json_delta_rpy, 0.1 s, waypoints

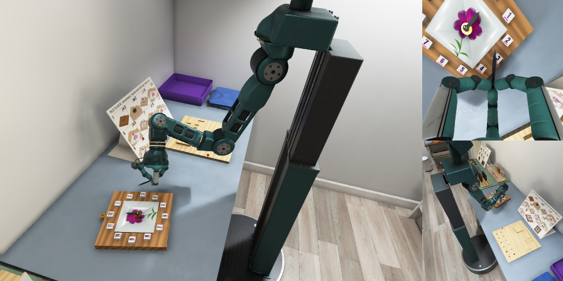R 432 187 108, 15 6 -99, 46 -89 1, 7, tips 0 -11 136, 11 6 136, -10 6 136. Base. Camera 118 841 857, 12 -79 -60, -97 -21 9

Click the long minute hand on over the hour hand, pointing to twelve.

{"arm": {"position": {"x": 9.9, "y": 86.2, "z": -10.0}, "rotation": {"roll": -3.4, "pitch": 8.4, "yaw": -30.0}, "grip": 0.00, "thumb": {"thumb_x": 0.0, "thumb_y": 9.0, "thumb_z": -7.1}, "index": {"index_x": -15.0, "index_y": -8.0, "index_z": -12.1}, "middle": {"middle_x": 14.0, "middle_y": -8.0, "middle_z": -12.0}}, "base": {"forward": -0.3, "left": 0.0, "turn_left": 0.0}}
